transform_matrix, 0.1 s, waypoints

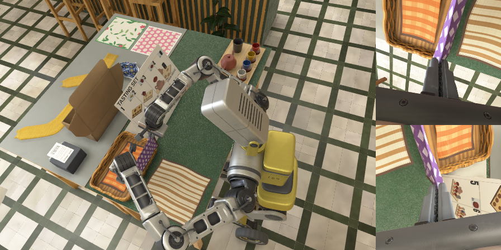R 462 28 209, 30 -5 -95, 94 -17 30, 3. L 498 231 207, 29 -5 -96, -94 17 -29, 3. Base. Camera 75 499 1186, 21 -48 -85, -96 -26 -10
right matrix: 0.173 0.939 0.297 0.462 0.985 -0.167 -0.047 0.028 0.005 0.301 -0.954 0.209; gripper: 0.003
left matrix: -0.177 -0.941 0.290 0.498 -0.984 0.170 -0.048 0.231 -0.004 -0.294 -0.956 0.207; gripper: 0.003
base: 0.000 0.000 0.000

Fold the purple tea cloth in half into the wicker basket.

right matrix: 0.177 0.918 0.354 0.487 0.984 -0.166 -0.063 0.035 0.001 0.360 -0.933 0.209; gripper: 0.000
left matrix: -0.177 -0.918 0.354 0.523 -0.984 0.167 -0.058 0.239 -0.006 -0.359 -0.933 0.207; gripper: 0.002
